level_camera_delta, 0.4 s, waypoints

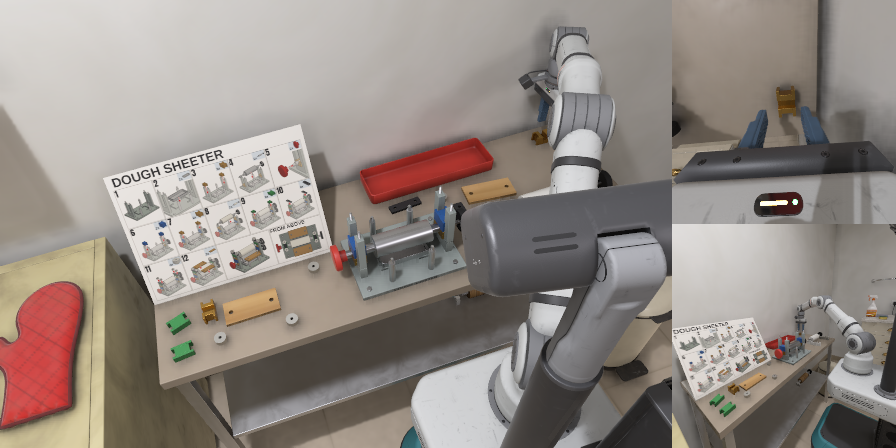R 458 876 1057, 0 100 0, -27 0 96, 44. Base. Camera 1697, -8 75 65, 99 10 0

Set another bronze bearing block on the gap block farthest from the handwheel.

R496545499500499500503
